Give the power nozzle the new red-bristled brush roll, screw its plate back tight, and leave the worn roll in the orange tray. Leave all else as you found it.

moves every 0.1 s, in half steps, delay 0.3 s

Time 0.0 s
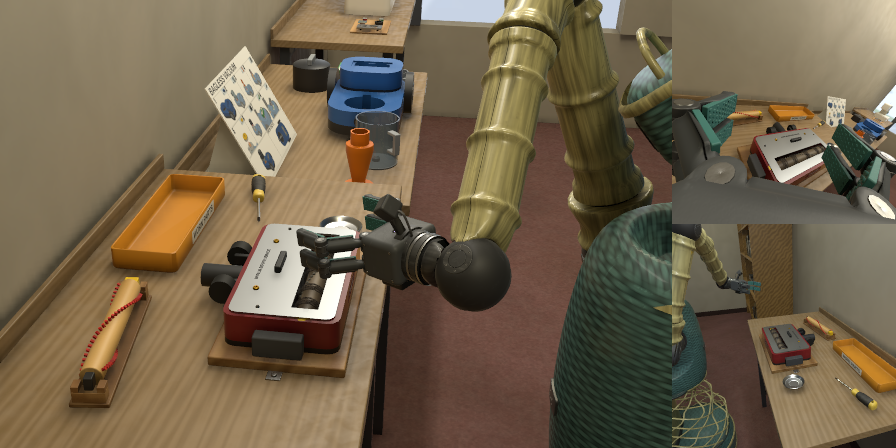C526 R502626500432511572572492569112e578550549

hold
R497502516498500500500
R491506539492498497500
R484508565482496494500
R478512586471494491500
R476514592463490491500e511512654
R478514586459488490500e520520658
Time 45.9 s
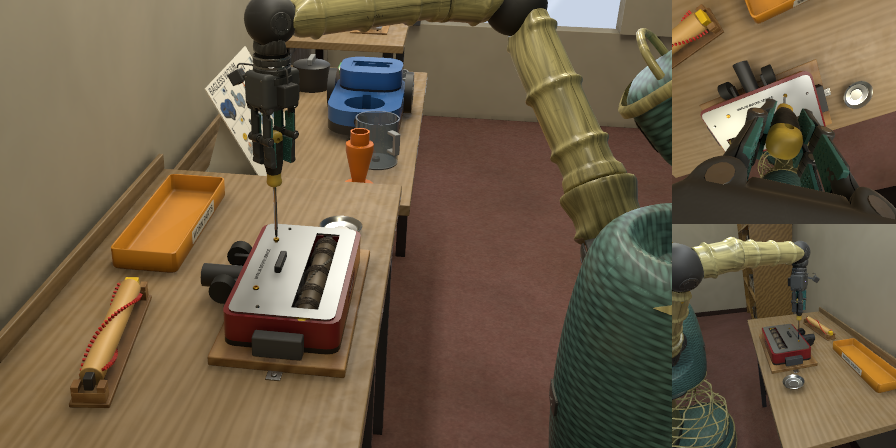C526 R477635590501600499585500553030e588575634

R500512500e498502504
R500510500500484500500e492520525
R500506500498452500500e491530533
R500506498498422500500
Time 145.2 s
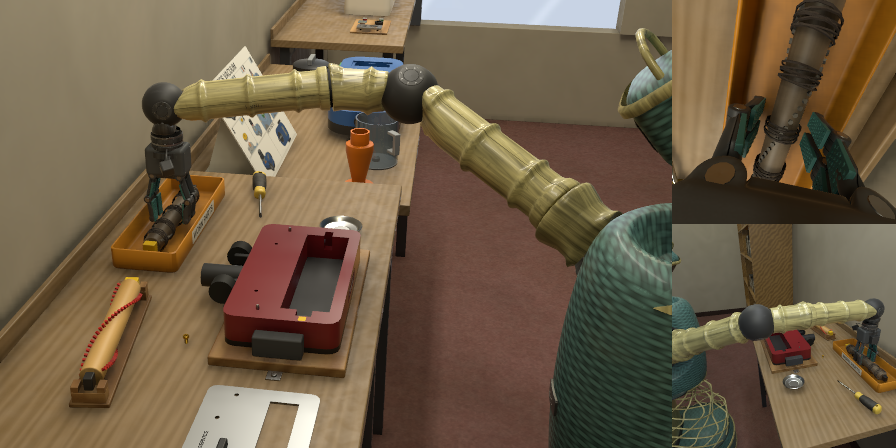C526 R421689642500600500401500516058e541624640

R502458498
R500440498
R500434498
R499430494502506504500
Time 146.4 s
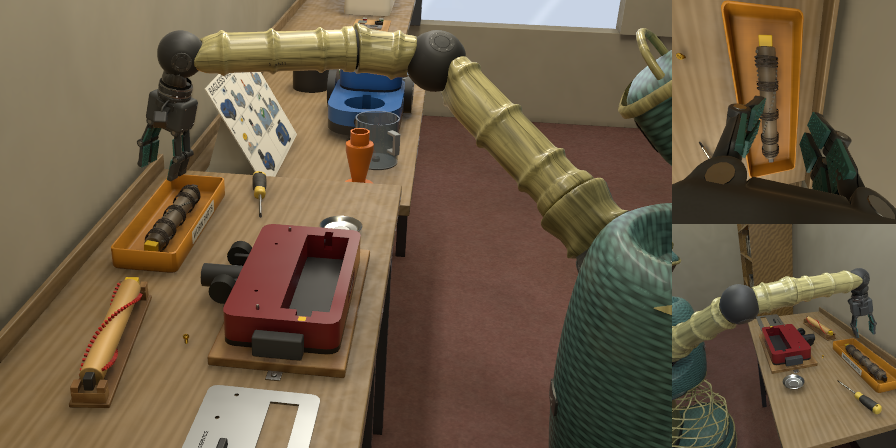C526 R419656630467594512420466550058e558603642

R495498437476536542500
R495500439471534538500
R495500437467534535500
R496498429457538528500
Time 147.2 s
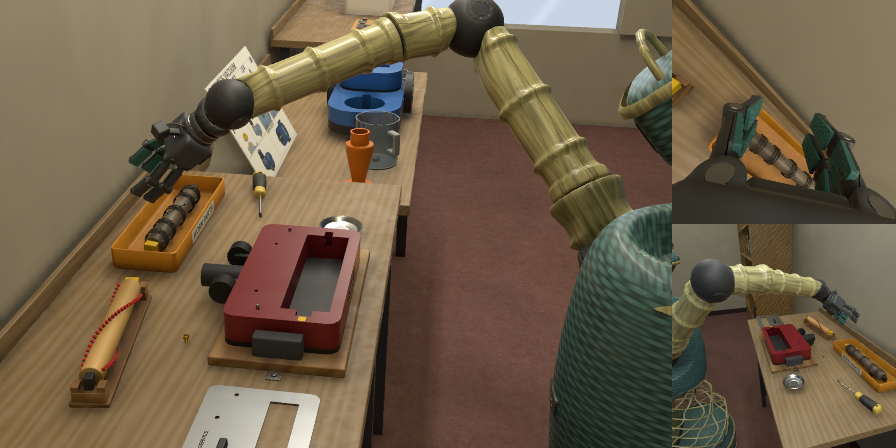C526 R416654599426565516495471595064e566588635

R494500411431546506500
R496502411434546496500
R496500411437546484500
R497500415444548471500
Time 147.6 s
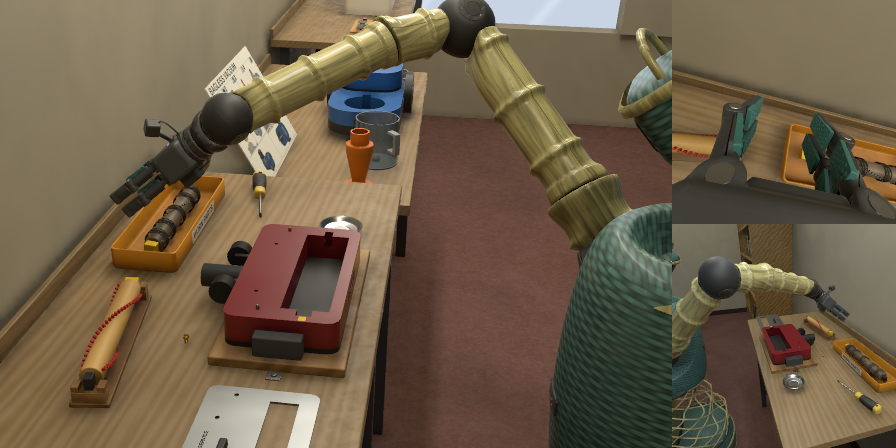C526 R414654580425565510529520593064e560588630

R497502415449548459500
R497504415458548450500
R499506416467548445500
R500514412475548442500
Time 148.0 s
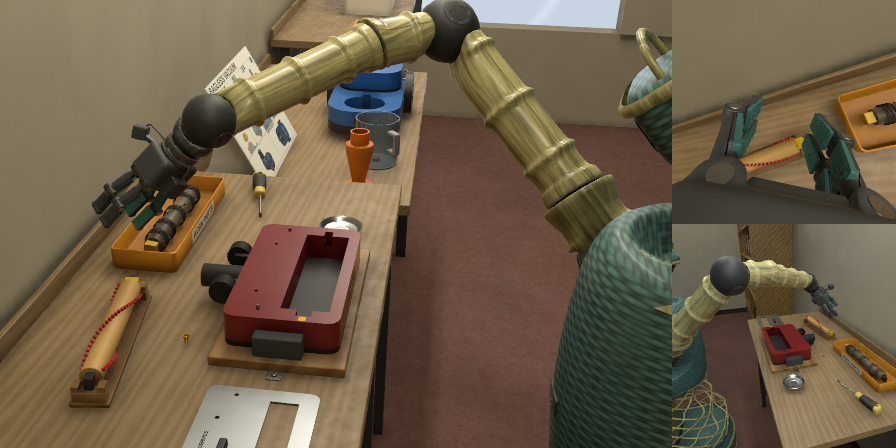C526 R413654562441581503565545560064e549589620

R500524412483550440500
R499542424492546449500
R499556442497538462500
R501554466500528478500
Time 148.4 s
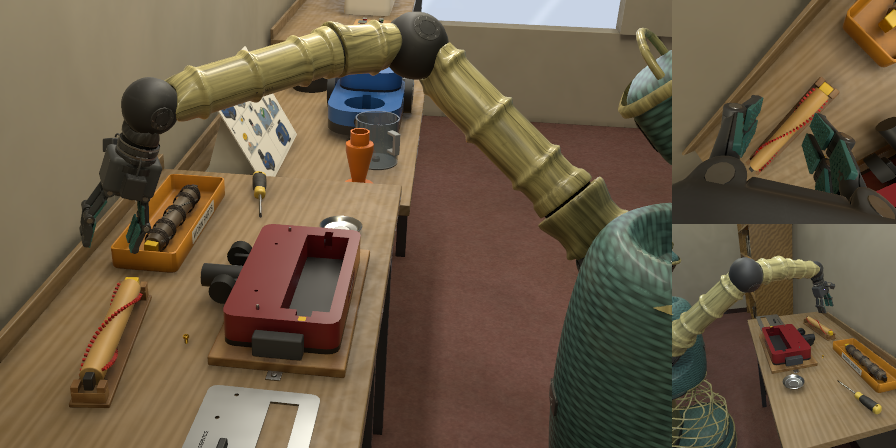C526 R413656545475597499593524526064e530595598

R499542486501516490500
R502524496500508496500
R500510500
hold
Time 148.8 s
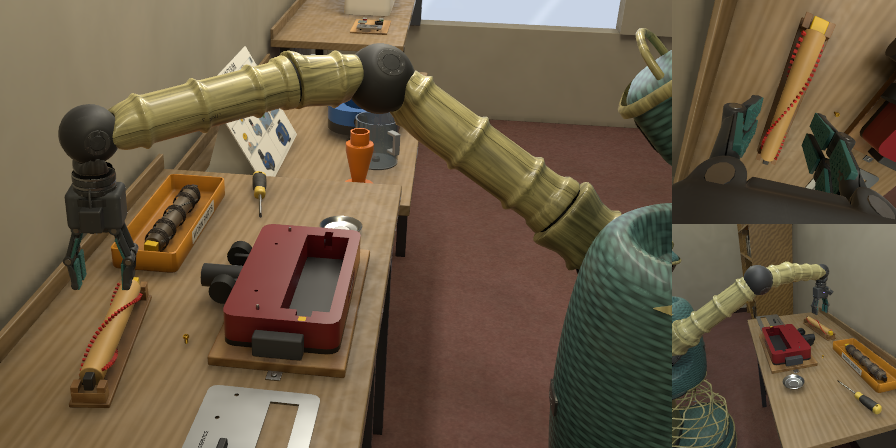C526 R413667535499600500600501500064e521602586

hold
R504518500
R508536499
R508546499
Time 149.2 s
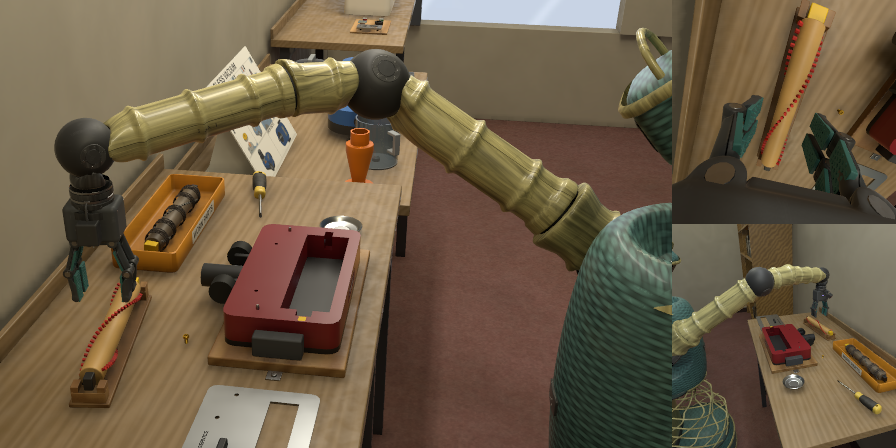C526 R412670534501600500600499498064e520602585

R504544500
R502542500
R500538500
R500532500
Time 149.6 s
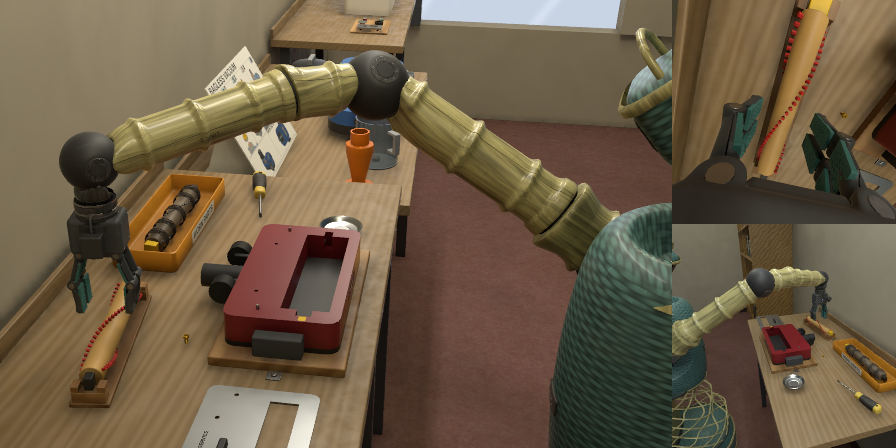C526 R414677534500600500600500498064e520604588

R500526498
R500514498
hold
hold
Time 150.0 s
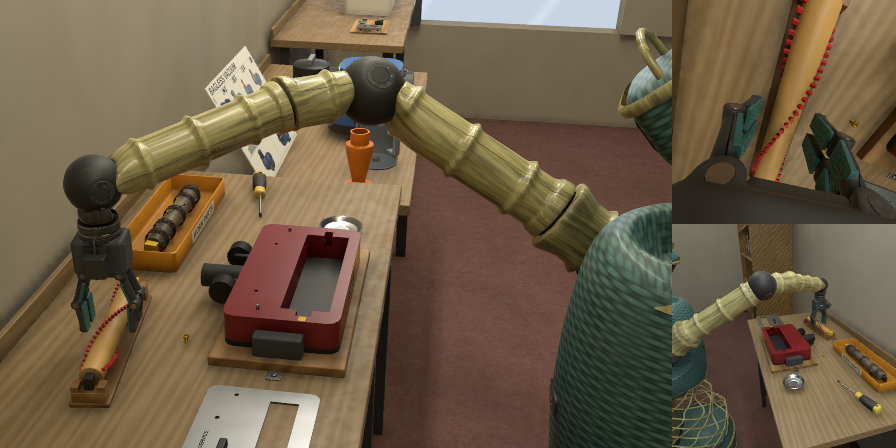C526 R414685534500600500600500498064e518607588

R502500500500500502460
R500500500500500500460
R500500500500500500460
R500500498500500500490
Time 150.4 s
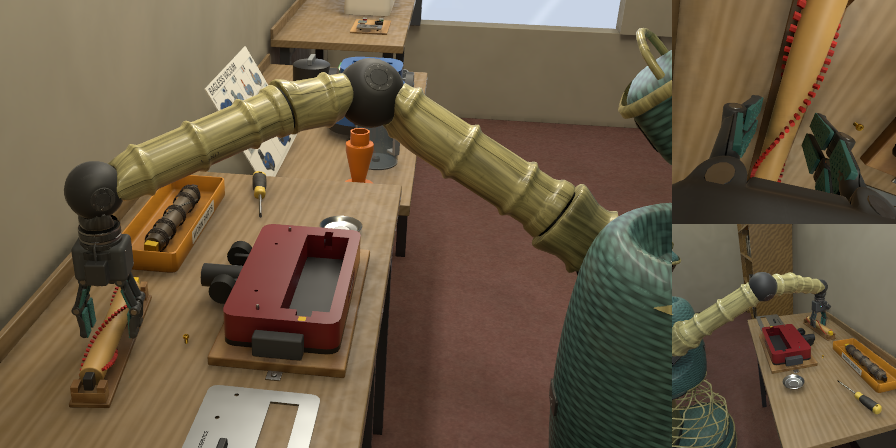C526 R414686534500600500600500498063e518607589

R500498500500500500490
R500498500500500500490
hold
hold
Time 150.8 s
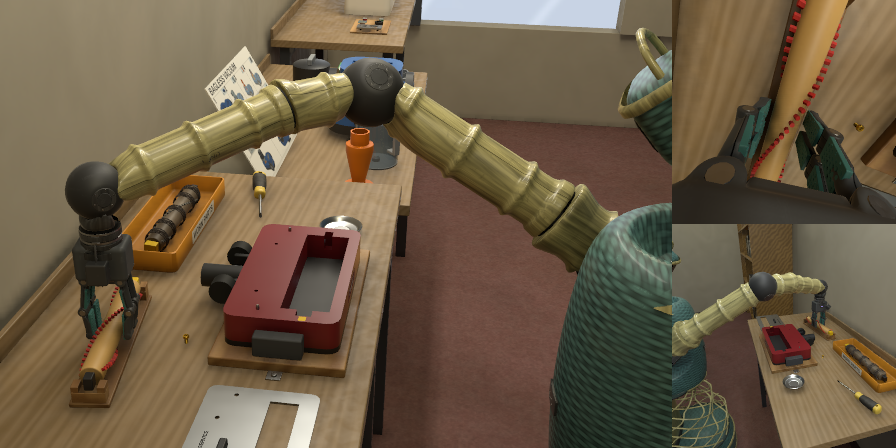C526 R414686534500600500600500498045e518607589

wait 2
R500494498
R500486498
R500474500
R502466500
R502454500
R500442500500498500500
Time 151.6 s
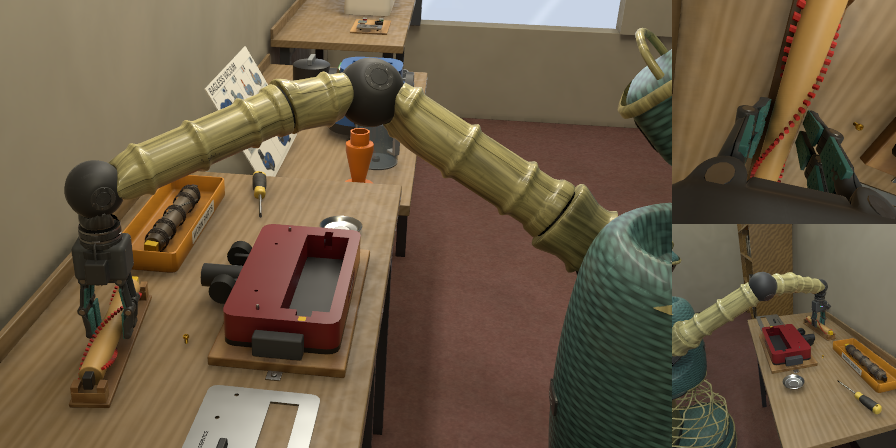C526 R414685534500600500600500498045e519606588

R504422500500482500500
R512412503500464500500
R535418513500448500500
R558434525500438500500
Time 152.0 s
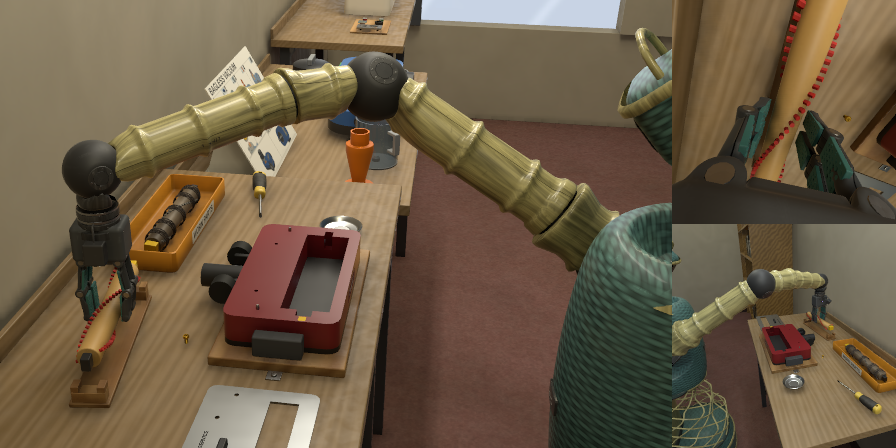C526 R414674534500600500600500500045e521603588

R574462531500432500500
R578484531500432500500
R574498529500432500500
R570498528498432498500
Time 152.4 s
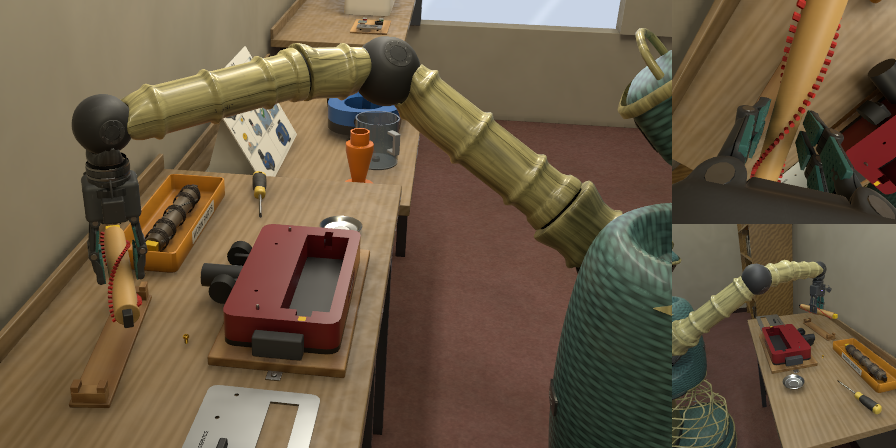C526 R425658539499600500588500547045e529597598

R568500526500432498500
R566500526500432500500
R564498526500432500500
R564498526500432498500
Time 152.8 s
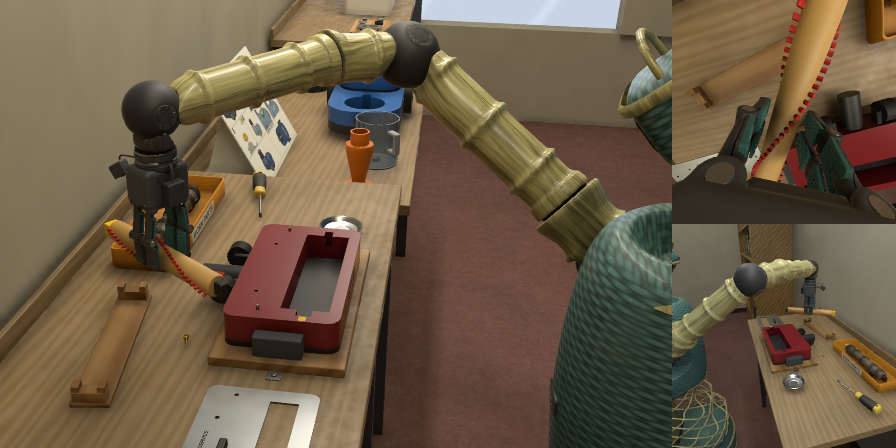C526 R439658544500600500559500581045e538597614

R562500523500432498500
R562500523500432498500
R562498525500434498500
R564498526500432498500
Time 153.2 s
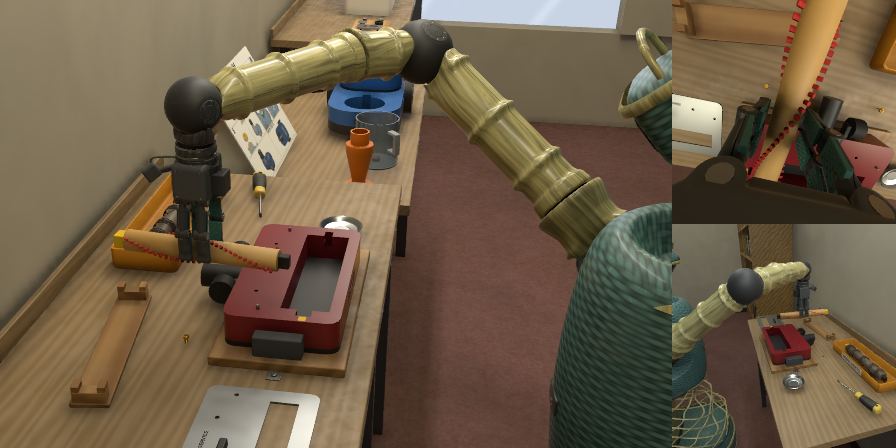C526 R453658549499600500510500599045e546600628

R566498526498432500500
R568498526498432500500
R570498528500432498500
R574498529500432498500
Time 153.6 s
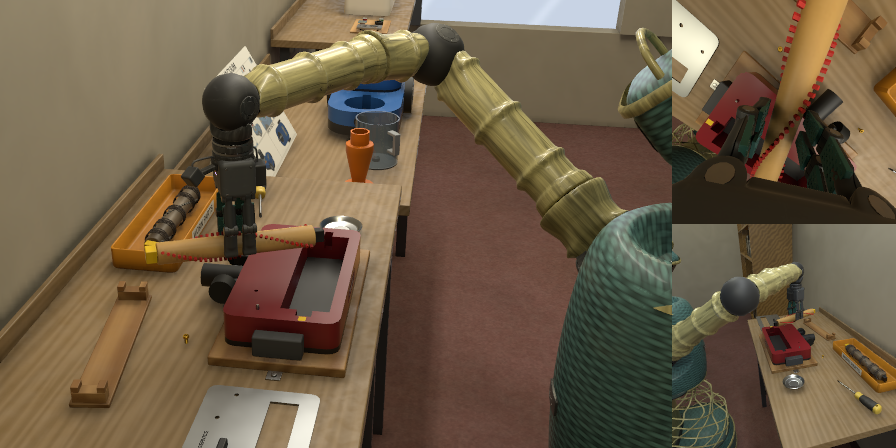C526 R469658555499600500454500589045e554605640

R580502531500434498500
R583508533500434500500
R570532526500440500500e536548549
R551556518500450498500
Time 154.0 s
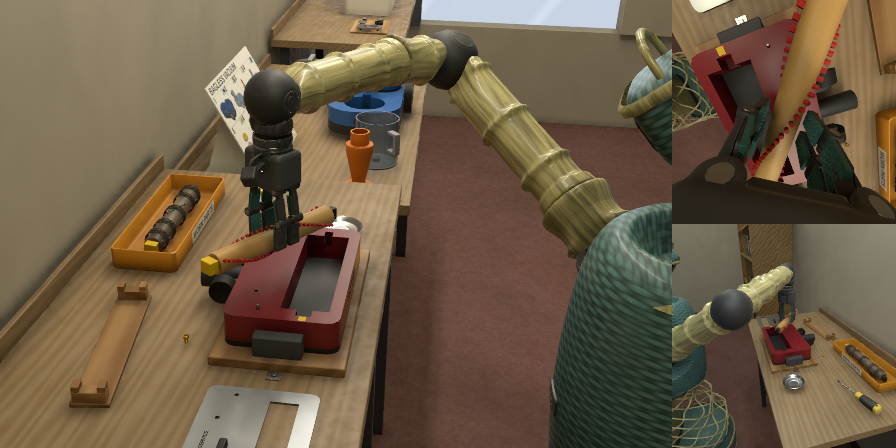C526 R485658561500600500416500554045e563611651

R525558510500466496500
R508540503500482498500
R502520498500492500500
R500506498
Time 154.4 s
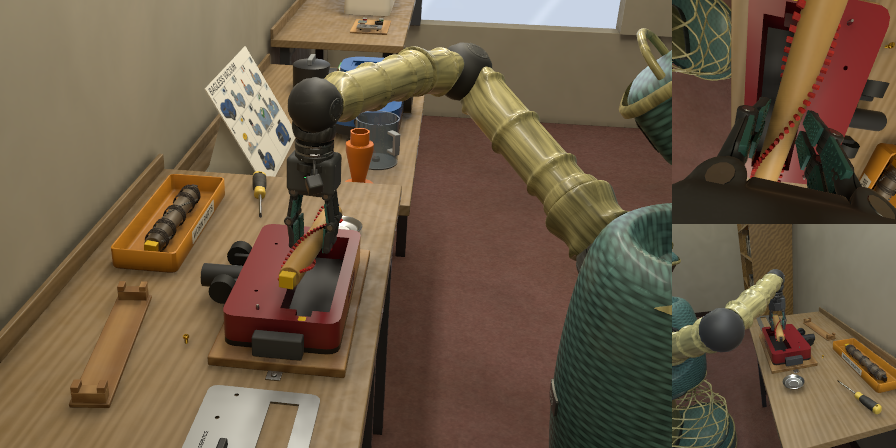C526 R496667566500600500402500521045e569620660

hold
hold
hold
R500504496
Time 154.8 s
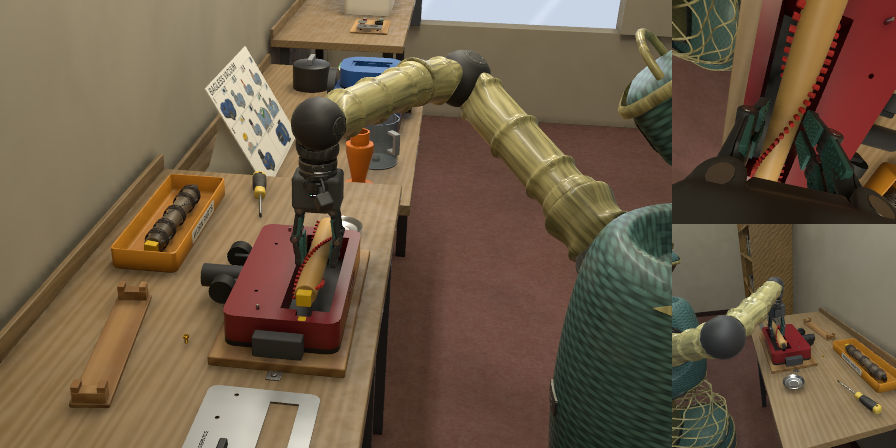C526 R496671566500600500401500515045e569621661

R503512494
R502514496
R500510500
R500506500
R500504498
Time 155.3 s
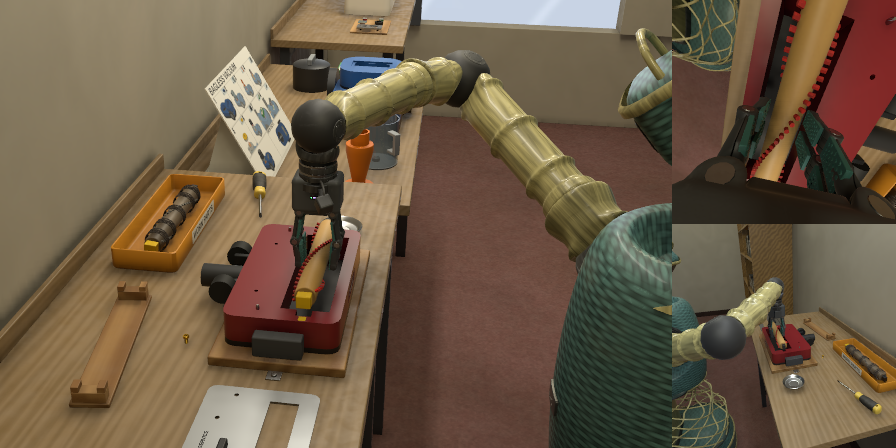C526 R497673565500600500401500515045e569622660

R498502498
hold
R498500500
R498500500
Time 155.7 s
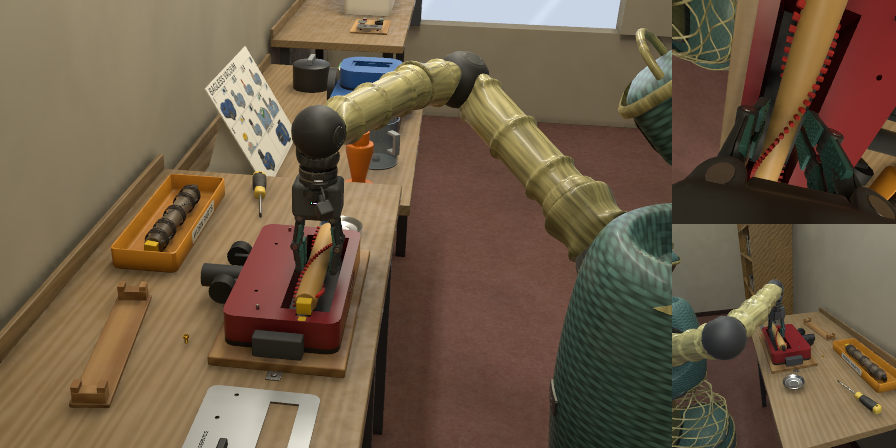C526 R496674565500600501401500515045e568622660

hold
hold
hold
R502500498
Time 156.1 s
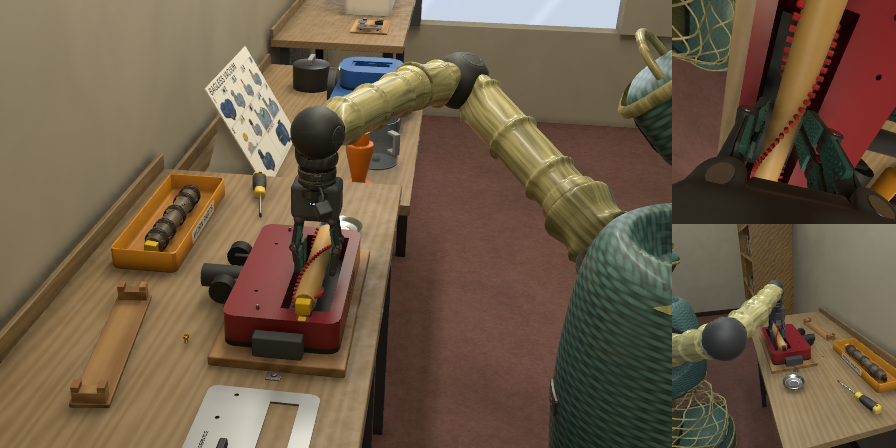C526 R496675565500600500401500516045e568623661

hold
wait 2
R500500500
R500504500
R500508500
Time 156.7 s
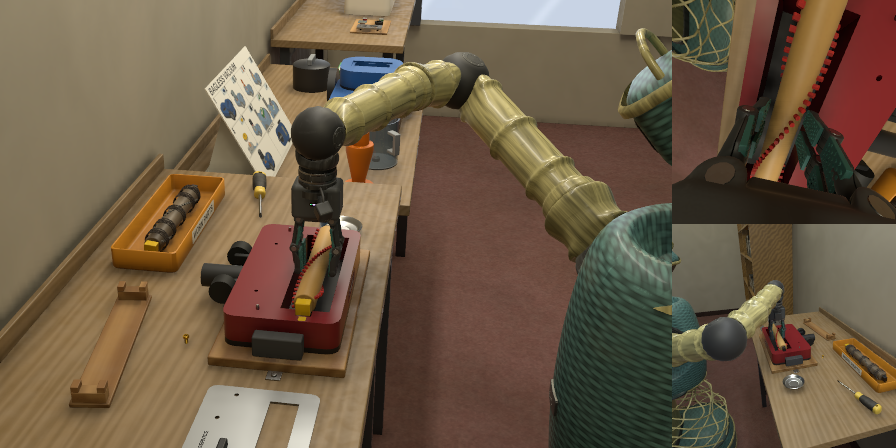C526 R496675565500600499401500515045e569623661

R500510500
R500512498
R500512498
R500510498
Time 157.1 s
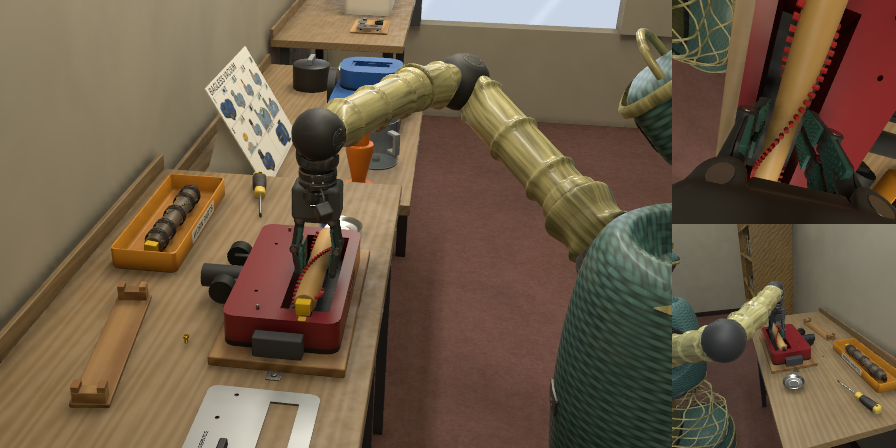C526 R496677565500600498401500515045e569624661

R500508498
R500508500
R500508500
R500508498
